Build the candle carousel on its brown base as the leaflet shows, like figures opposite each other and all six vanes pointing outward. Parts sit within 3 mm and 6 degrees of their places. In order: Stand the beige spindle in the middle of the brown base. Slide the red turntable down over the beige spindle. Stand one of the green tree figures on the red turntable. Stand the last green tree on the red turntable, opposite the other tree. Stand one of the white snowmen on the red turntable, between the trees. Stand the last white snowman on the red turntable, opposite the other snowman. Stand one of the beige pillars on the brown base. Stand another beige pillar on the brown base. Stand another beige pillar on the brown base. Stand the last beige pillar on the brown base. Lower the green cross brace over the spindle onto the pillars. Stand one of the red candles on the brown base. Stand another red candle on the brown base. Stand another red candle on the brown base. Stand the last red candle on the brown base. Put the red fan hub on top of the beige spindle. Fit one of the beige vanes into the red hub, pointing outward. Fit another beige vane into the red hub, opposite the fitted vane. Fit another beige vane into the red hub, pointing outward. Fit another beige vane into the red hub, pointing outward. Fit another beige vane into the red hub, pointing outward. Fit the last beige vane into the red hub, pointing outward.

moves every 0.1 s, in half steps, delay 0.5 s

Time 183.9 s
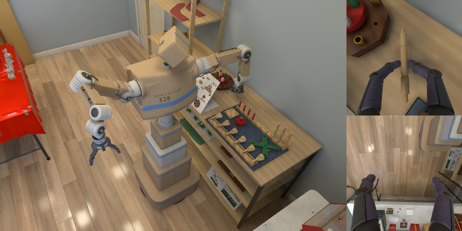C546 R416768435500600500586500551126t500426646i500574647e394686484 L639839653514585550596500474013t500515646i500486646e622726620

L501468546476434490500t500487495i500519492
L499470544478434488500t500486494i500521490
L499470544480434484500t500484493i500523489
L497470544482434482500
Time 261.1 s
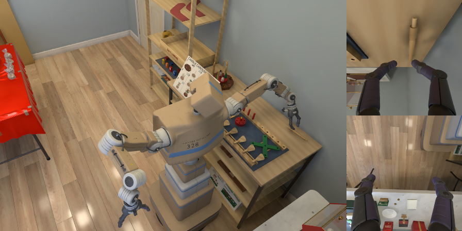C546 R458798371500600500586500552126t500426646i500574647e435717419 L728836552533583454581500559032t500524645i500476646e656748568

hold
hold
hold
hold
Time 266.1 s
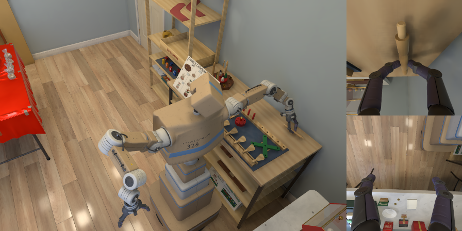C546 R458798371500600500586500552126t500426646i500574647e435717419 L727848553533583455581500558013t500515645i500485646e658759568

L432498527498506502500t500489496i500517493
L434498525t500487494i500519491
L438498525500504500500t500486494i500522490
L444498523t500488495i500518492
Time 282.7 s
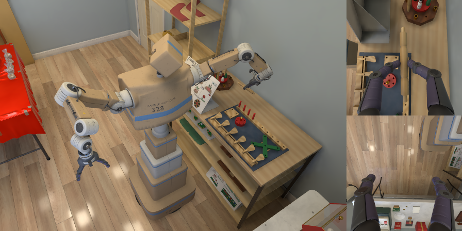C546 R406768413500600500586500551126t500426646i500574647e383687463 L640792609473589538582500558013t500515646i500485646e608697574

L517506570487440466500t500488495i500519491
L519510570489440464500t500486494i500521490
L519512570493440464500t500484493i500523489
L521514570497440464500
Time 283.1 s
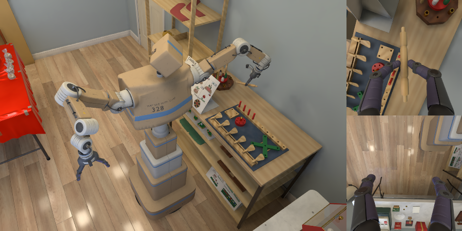C546 R406767414500600500586500551126t500426646i500574647e383687463 L643792621478597514555500583013t500515646i500485646e605699592

L521514568503440464500t500485493
L523516568507438462500
L523518568511438462500
L521520568513440464500
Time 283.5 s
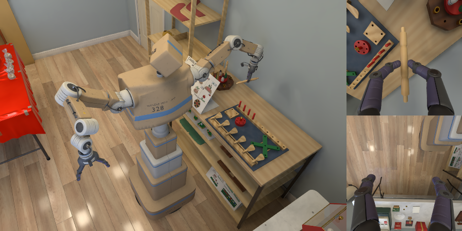C546 R406767413500600500586500551126t500426646i500574647e384687463 L648794635499600500515500599012t500514646i500486646e598703612

L519522566517440466500
L517524564521440468500
L511526562525438469500
L503530562527438473500
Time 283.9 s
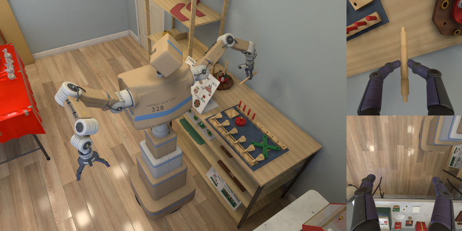C546 R406767413500600500586500551126t500426646i500574647e384686462 L653798649523597507472500596011t500514646i500486646e588708625

L489532560530438477500
L473534559534438479500
L451536555536440483500
L431538549534442487500
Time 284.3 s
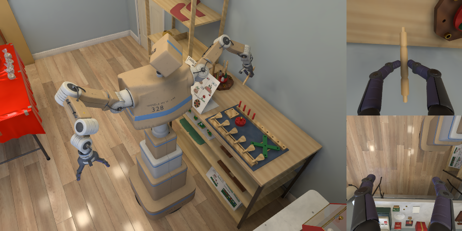C546 R406767414500600500586500551126t500426646i500574647e384686462 L658804663536588531435500576011t500514646i500486646e585715630

L415534542532448491500
L411530534528454495500e547544451
L421522526522466498500e543532449
L434514517516476500500e537524453
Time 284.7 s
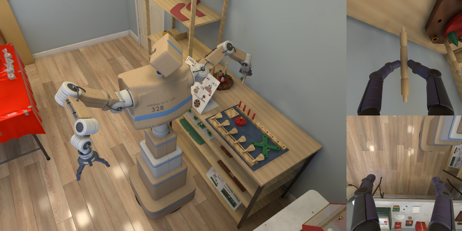C546 R406767413500600500586500551126t500426646i500574647e384686462 L654811676528573562409500541011t500514646i500486646e591724628

L454508511508484502500
L472504505504490502500
L486500502t500488495i500520491
L490498502t500493497i500513494
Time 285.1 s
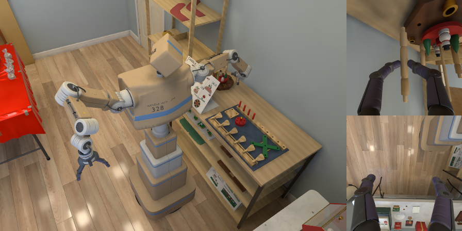C546 R406767414500600500586500551126t500426646i500574647e384687462 L638818685508557581400501509011t500514646i500486646e600734620

L494498502t500494498i500511496
hold
Li500510496
hold
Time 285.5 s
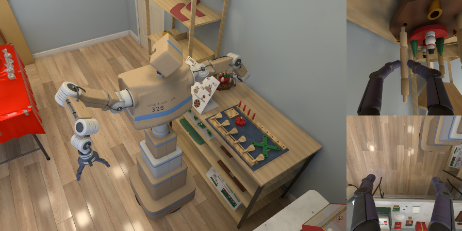C546 R406767413500600500586500551126t500426646i500574647e384686462 L630820687500552585400501499011t500514646i500486646e605738614

hold
hold
hold
L496500502
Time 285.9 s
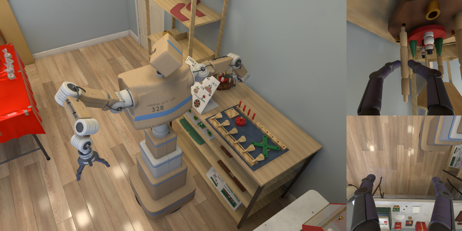C546 R406767413500600500586500551126t500426646i500574647e384686462 L630821687499552585400501499013t500515646i500486646e605738613

L494504502
L494504502
hold
hold
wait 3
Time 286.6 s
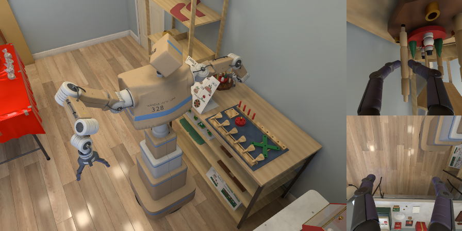C546 R406767413500600500586500551126t500426646i500574647e384686462 L629821687499552585400501499013t500515646i500486646e605738613

L498498500
L498500500
hold
L498500500
L498500502
L498500502
L498500502
hold
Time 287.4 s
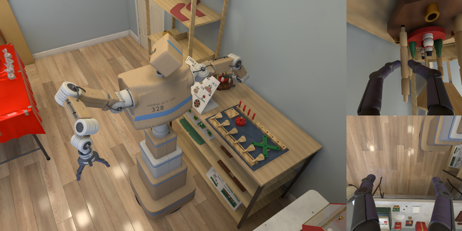C546 R406767413500600500586500551126t500426646i500574647e384686462 L629822687499552585400500499013t500515646i500486646e606739612

L496500500
L496500500
hold
L498502502
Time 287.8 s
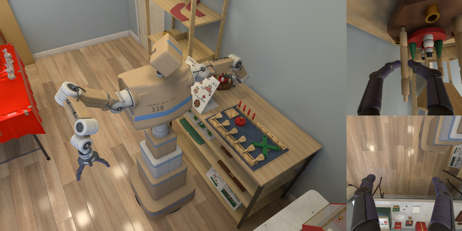C546 R406767413500600500586500551126t500426646i500574647e384686462 L629822687499552585400500499013t500515646i500486646e606739611

L498506502
L498508500
L498508500
L498508502
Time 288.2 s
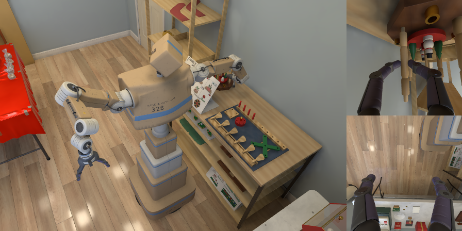C546 R406767413500600500586500551126t500426646i500574647e384686462 L629823687499552585400500499013t500515646i500486646e606740611

L498508500e498514494
L496506500e498510500
Le500504502
hold
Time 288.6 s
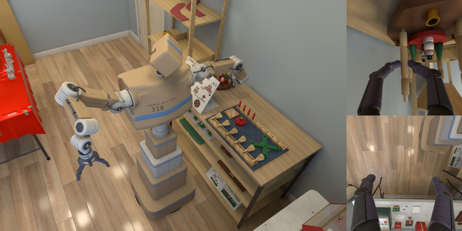C546 R406767413500600500586500551126t500426646i500574647e384686462 L629825687499552585400501499013t500515646i500486646e607741609

hold
L498498500
hold
hold
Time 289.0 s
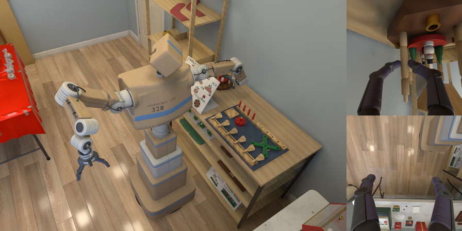C546 R406767413500600500586500551126t500426646i500574647e384686462 L629827687499552585400500499013t500515646i500486646e608744607

L498500502
L498502502
L498504500
L498498502t500491496i500512495
L498496502t500489495i500514494
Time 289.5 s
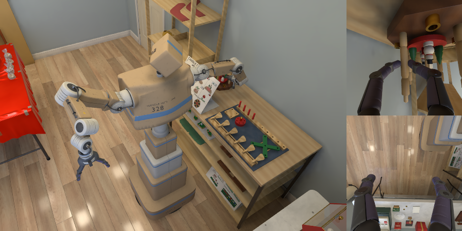C546 R406767413500600500586500551126t500426646i500574647e384686462 L629827687499552585400501499013t500515646i500486646e608744607

L498496502
hold
Lt500490496
hold
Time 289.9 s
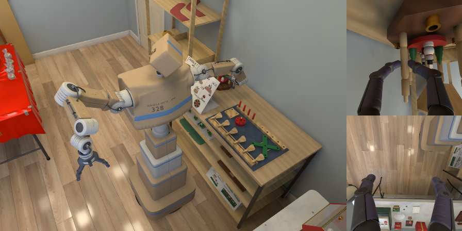C546 R406768413500600500586500551126t500426646i500574647e384686463 L629827687499552585400501499012t500515646i500486646e608744607

hold
Lt500495499i500507498
Lt500501500i500499500
Lt500502500i500498500
Lt500504500i500496500
Lt500512500i500488500
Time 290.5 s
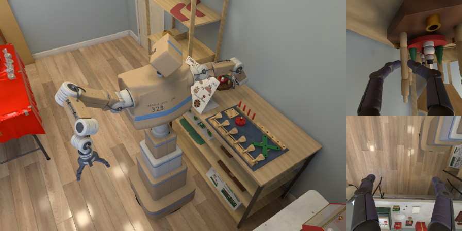C546 R406767413500600500586500551126t500426646i500574647e384686462 L629827687499552585400500499012t500514646i500486646e608744607

Lt500522500i500478500
Lt500518500
hold
Li500495500
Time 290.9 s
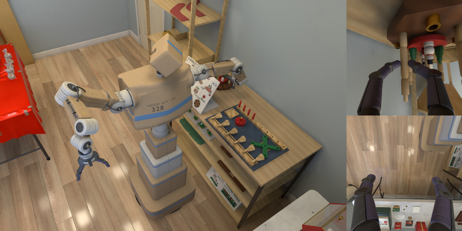C546 R406767413500600500586500551126t500426646i500574647e384686462 L629827687499552585400500499015t500516646i500484646e608744607

hold
L498496498
L498494492
L498488484
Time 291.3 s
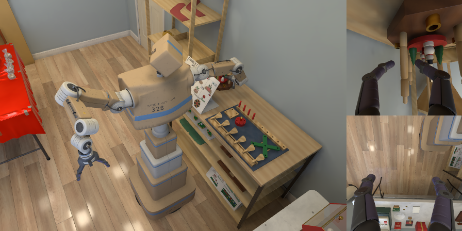C546 R406767413500600500586500551126t500426646i500574647e384686462 L629827687499552585400500499051t500535646i500467646e608744607

L498482476
L497478464500502500500
L499474450500508500500
Re500500500 L505474434498520500500e486456524
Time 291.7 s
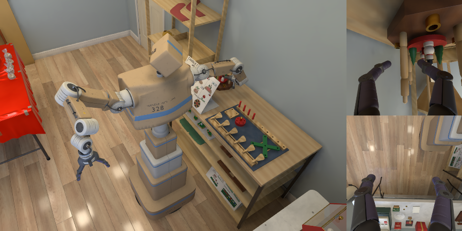C546 R406767413500600500586500551126t500426646i500574647e384686462 L629827687499552585400500499059t500538646i500462646e608744607

L510476416496534500500
L514480400496546500500
L518486386494554500500
L520492384494558502500
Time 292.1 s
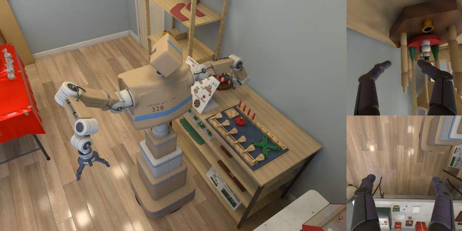C546 R406767413500600500586500551126t500426646i500574647e384686462 L629824680500553585400500500059t500538646i500462646e607739610

L520496384494558504500
L520498382494560504500
L520500382494560504500
L520502384494560504500
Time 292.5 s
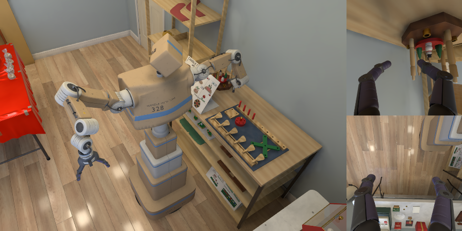C546 R406767413500600500586500551126t500426646i500574647e384686462 L632819662522555581403500526059t500538646i500462646e604730615

L520506382494560504500
L520508384496560506500e486478512
L518508388496558506500
L520506388496558506500
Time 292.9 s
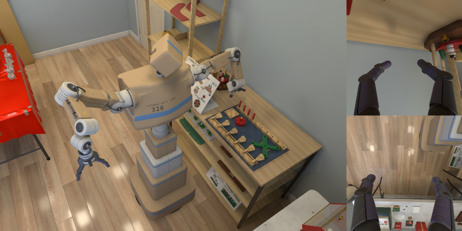C546 R406768413500600500586500551126t500426646i500574647e384686463 L638819637550559563422500562059t500538646i500462646e602727616

L522506382496560506500
L526506379496562506500
L527510379496562508500
L528512379498562508500
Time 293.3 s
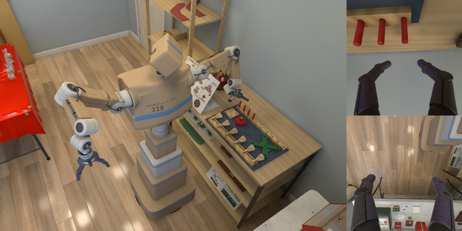C546 R406768413500600500586500551126t500426646i500574647e384686463 L643821613568563537453499588059t500538646i500462646e601725617

L526514381498562506500
L526518383498562506500
L526522381500562508500
L526524383502560508500
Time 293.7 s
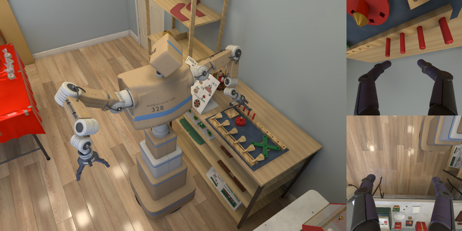C546 R406768413500600500586500551126t500426646i500574647e384686462 L648823589574567507492499600059t500538646i500462646e603723615

L526526383502560508500
L524530387502558506500
L522530396504554506500
L520528408504548504500
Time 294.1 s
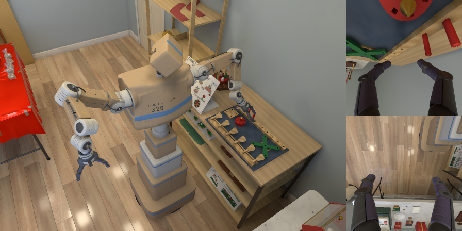C546 R406768413500600500586500551126t500426646i500574647e384686463 L653827564567571477533499594059t500538646i500462646e605727613

L518522422502540504500
L511516444502528502500
L505508470502516502500
L502502486
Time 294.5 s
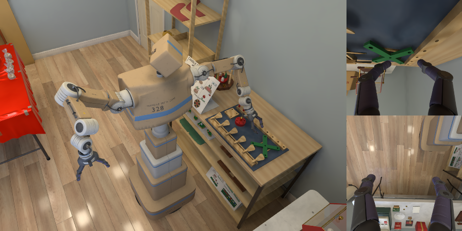C546 R406767413500600500586500551126t500426646i500574647e384686463 L658833540549574455568500573059t500538646i500462646e609737607

L500500494500502500500
hold
hold
hold
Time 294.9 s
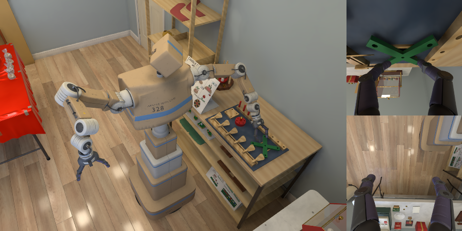C546 R406767413500600500586500551126t500426646i500574647e384686463 L662838525535576445584500554059t500538646i500462646e611747598

hold
hold
hold
L500502498
L504508494
